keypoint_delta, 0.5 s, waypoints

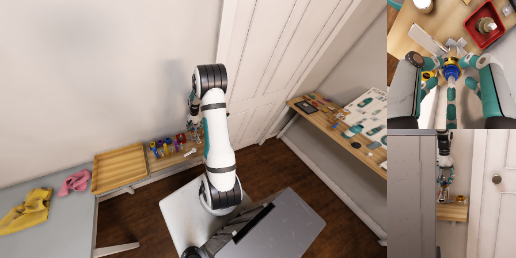R 6 771 643, 0 100 0, -18 0 98, 55, tips 0 -36 146, 32 -10 146, 21 28 146, -21 28 146, -33 -11 146. Camera 900, 0 78 63, 100 0 0

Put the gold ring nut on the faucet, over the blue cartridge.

R530455505537500512463500488t500498500i502499500m501502501r499502501l497499500
